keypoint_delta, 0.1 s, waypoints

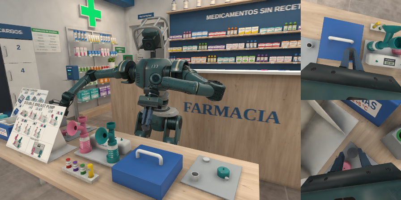R -670 441 1195, -42 89 -18, -38 1 93, 42. L -28 296 800, -24 90 -37, -84 0 54, 12. Base. Camera 522, 0 23 97, 100 2 0

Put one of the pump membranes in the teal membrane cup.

R499500502502500498501500498 L437472522496499507473499514 B500500500
